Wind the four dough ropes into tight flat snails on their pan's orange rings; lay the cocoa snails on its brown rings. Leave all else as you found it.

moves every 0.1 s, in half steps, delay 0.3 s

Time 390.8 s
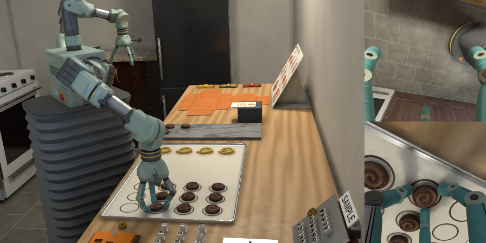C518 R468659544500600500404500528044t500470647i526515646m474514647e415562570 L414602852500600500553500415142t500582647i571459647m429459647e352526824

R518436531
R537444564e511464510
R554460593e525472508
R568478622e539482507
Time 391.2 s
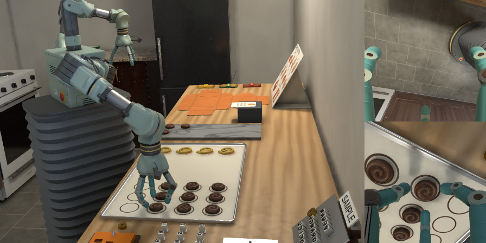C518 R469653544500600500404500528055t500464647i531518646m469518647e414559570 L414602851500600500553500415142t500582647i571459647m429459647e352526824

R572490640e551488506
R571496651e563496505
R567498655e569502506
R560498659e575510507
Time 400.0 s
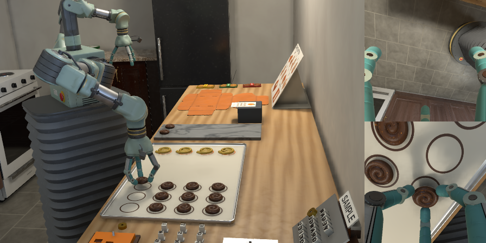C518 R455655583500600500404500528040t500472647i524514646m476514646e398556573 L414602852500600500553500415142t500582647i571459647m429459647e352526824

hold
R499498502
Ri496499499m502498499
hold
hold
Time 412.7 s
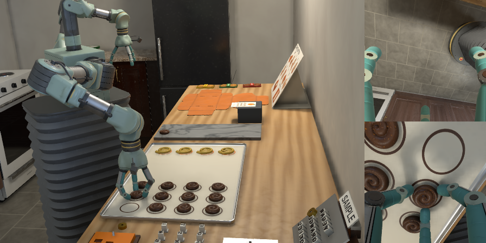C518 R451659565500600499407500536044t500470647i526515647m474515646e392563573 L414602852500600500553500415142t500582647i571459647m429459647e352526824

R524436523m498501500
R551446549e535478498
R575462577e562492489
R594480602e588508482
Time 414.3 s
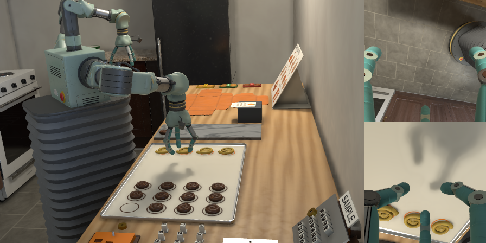C518 R488647629500600500407500536057t500464647i531518647m468518646e444569573 L414602852500600500553500415142t500582647i571459647m429459647e351526824

R481496670e653578627
R469498666e641570646
R458498665e630564663
R445500661
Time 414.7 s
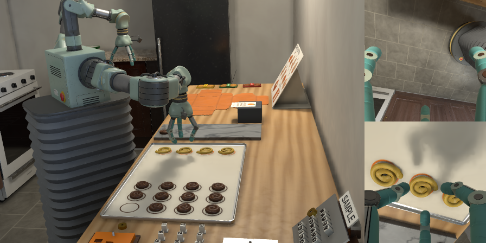C518 R489647657500600500407500536057t500464647i531518647m468518646e470583586 L414602852500600500553500415142t500582647i571459647m429459647e351526824

R434502655
R426504644
R424504627
R435504597
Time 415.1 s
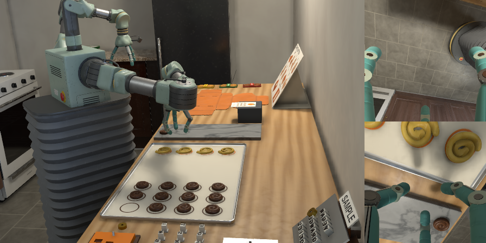C518 R482647684500600500407500536057t500464647i531518647m468518646e492594611 L414602852500600500553500415142t500582647i571459647m429459647e351526824

R451502565
R472500533
hold
hold
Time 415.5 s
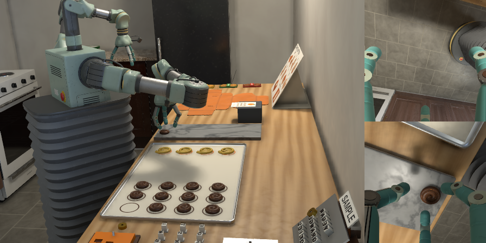C518 R471648704500600499407500536057t500464647i531518647m468518646e503601641 L414603852500600500553500415142t500582647i571459647m429459647e351526824

hold
R499498497
hold
R499504497
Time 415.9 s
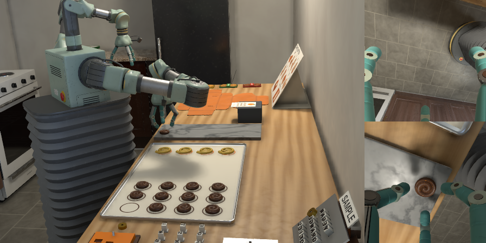C518 R469648707500600500407500536057t500464647i531518647m468518646e504602648 L414602852500600500553500415142t500582647i571459647m429459647e351526823

R499516497
R497528496
R499536497
R498536499t500501500i499499500m501500500
R498530499t500504499i495497499m504498499
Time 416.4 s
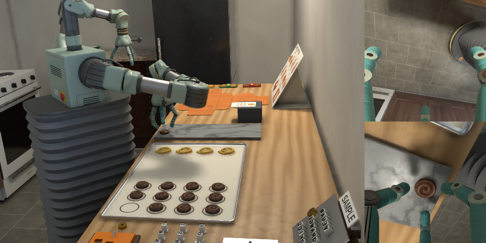C518 R469650707500600500407500536057t500464647i531518647m468518646e504603648 L414603852500600500553500415142t500582647i571459647m429459647e351526824

R498520499t500503500i497498500m503499500
Rt500505500i496498500m504498500
R499502497i497498501m503498501
Rt500504500i496498500m503498500
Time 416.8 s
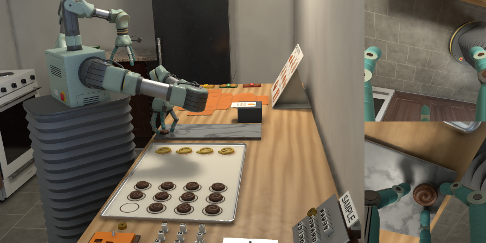C518 R469656707500600500407500536052t500466646i529517646m470517646e503607647 L414603852500600500553500415142t500582647i571459647m429459647e351526824

Rt500505500i496497500m504498500
Ri495497500m504498500
Rt500499500i495497500m504498500
Rt500502499i496497499m503498499
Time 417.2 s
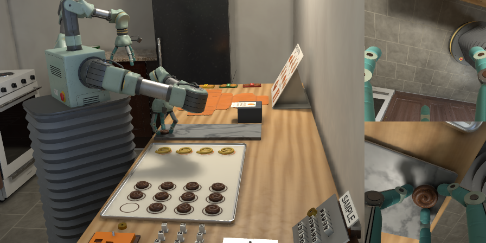C518 R468657707500600500407500536044t500470646i526515647m474515646e502608647 L413603852500600500553500415142t500582647i571459647m429459647e351526824

Rt500503499i495497498m504498499
Rt500504499i496498498
R499492497
R499478497
R505462491m503497498
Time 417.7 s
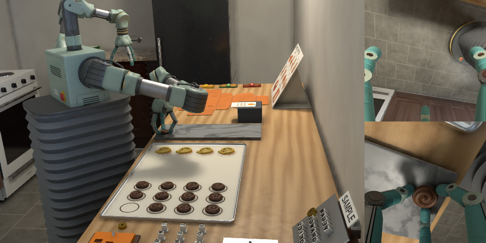C518 R469657707500600500407500536041t500471646i525514647m475514647e502608647 L414603852500600500553500415142t500582647i571459647m429459647e351526824

R514452480
R532454451
R553464419
R569478382
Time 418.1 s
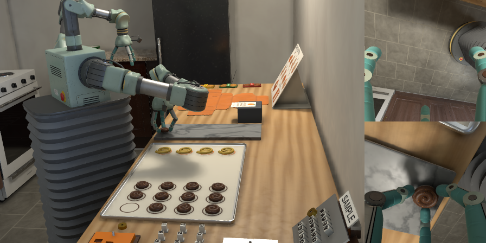C518 R469653707500600500407500536041t500472646i524514647m475514646e503606647 L414603852500600500553500415142t500582647i571459647m429459647e351526824

R577488358
R573496340
R563498332
R552498327
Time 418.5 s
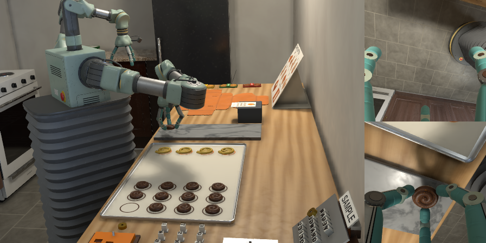C518 R478648694500600500407500536040t500472646i524514646m475514646e501599632 L414603852500600500553500415142t500582647i571459647m429459647e351526824

R540496325i497497499m503499500
R528496321
R518496320
R507496319e349416409
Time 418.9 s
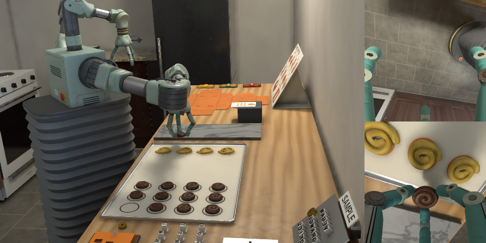C518 R488648666499600500407499536040t500472646i524514646m475514646e484590600 L414602852500600500553500415142t500582647i571459647m429459647e351526824

R493496319e349422430
R482496320e349432443
R470498321
R459498324
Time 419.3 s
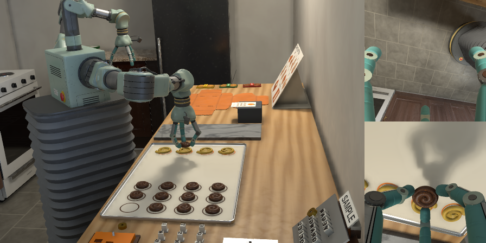C518 R492648637499600500407499536040t500472646i524514646m476514646e460576579 L414602852500600500553500415142t500582647i571459647m429459647e351526824

R449498328
R438496331
R430496334e382466498
R418498339e391480503
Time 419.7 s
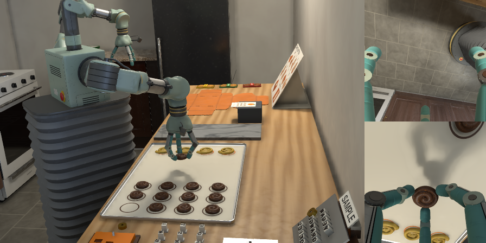C518 R487648608500600500407500536040t500472646i524514646m476514646e435565571 L414602852500600500553500415142t500582647i571459647m429459647e351526824

R408504345e396490505
R398512352e402496508
R388520358e410502510
R387526370e419510510
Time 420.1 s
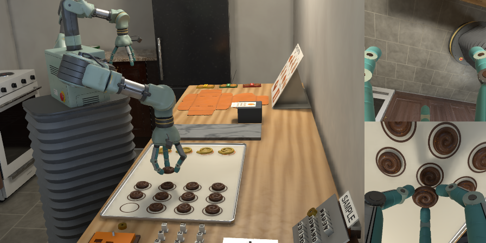C518 R476648580500600500407500536040t500472646i524514646m476514646e415559570 L414603852500600500553500415142t500582647i571459647m429459647e351526824

R391528388i497498499m502498499e430516509
R409526413
R436522445
R464514470
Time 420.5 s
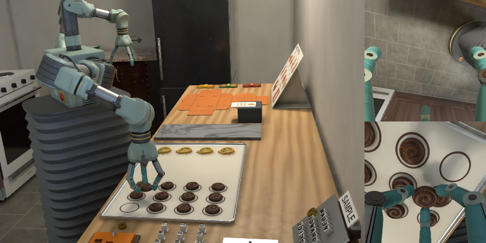C518 R458651557500600500407500536040t500472646i524514646m476514646e399559572 L414602852500600500553500415142t500582647i571459647m429459647e352526824

R484506487
hold
hold
hold
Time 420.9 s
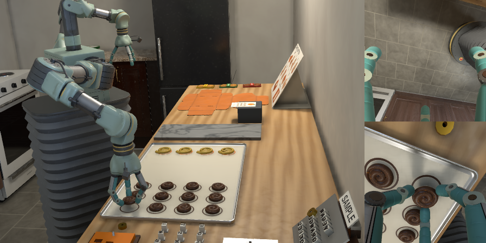C518 R448655548500600500407500536040t500472646i524514646m476514646e392562573 L414602852500600500553500415142t500582647i571459647m429459647e352526824

R497510501
R497520501
R499524502
R500518500
R498510499
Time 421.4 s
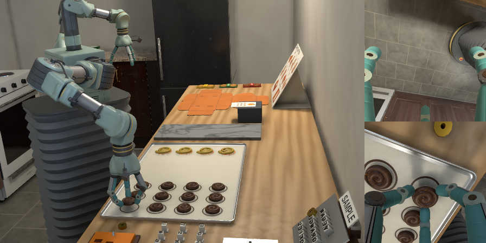C518 R447656547500600500407500536040t500472646i524514646m476514646e392562573 L414602852500600500553500415142t500582647i571459647m429459647e352526824

Ri498499499
Rt500501500i499500500m501500500
R497498501t500499500i501500500m499500500
Rt500498500i502501500m498501500
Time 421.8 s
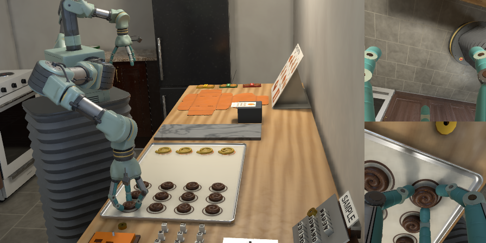C518 R448659548500600500407500536040t500472646i524514646m476514646e393564572 L414602852500600500553500415142t500582647i571459647m429459647e352526824

Rt500498500
hold
R498496499t500496500i503502500m497502500
R498486499m497502500
R498470499i503502500m497502500
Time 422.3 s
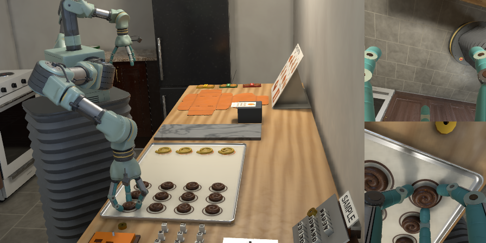C518 R447659548500600500407500536044t500470647i526515646m474514646e393564572 L414602852500600500553500415142t500582647i571459647m429459647e352526824

R498440499t500490500i509505500m491506500
R497412501t500488500i511506500m489506500
R497394501i509505500e485438521
R497390501m495503500
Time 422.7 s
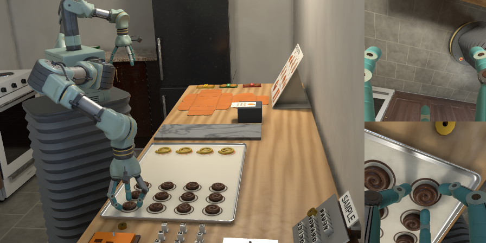C518 R448657548500600500407500536051t500466647i529517647m471516646e392563572 L414602852500600500553500415142t500582647i571459647m429459647e352526824

R497410501
R498434499e508442520
R498464499e513456514
R499482497e513470509
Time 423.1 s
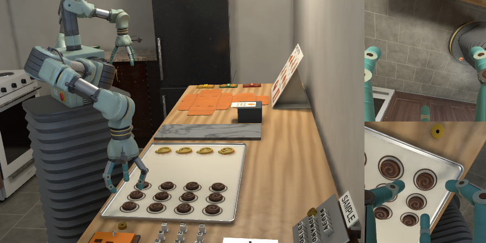C518 R447641548500600499407500536074t500455647i539522647m461522646e390554575 L414602852500600500553500415142t500582647i571459647m429459647e352526824

hold
hold
hold
hold
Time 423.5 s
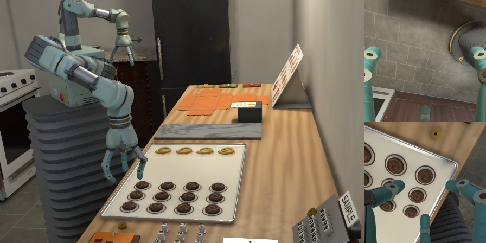C518 R448634548500600500407500536074t500455647i539522647m461522646e392546578 L414603852500600500553500415142t500582647i571459647m429459647e352526824

hold
hold
hold
hold
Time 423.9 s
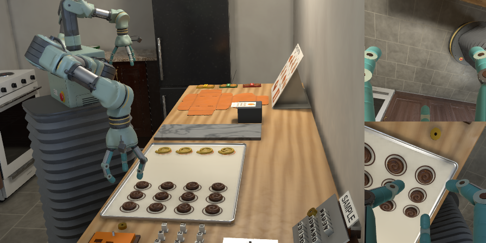C518 R447634548500600500407500536074t500455647i539522647m461522646e392546578 L414602852500600500553500415142t500582647i571459647m429459647e352526824

hold
hold
hold
hold
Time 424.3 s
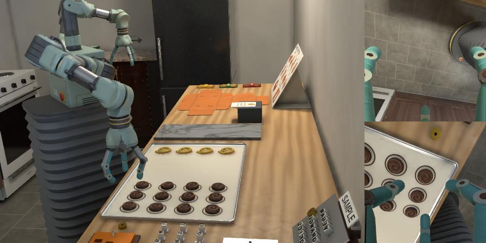C518 R448634548500600500407500536074t500455647i539522647m461522646e392546578 L414602852500600500553500415142t500582647i571459647m429459647e352526824

done
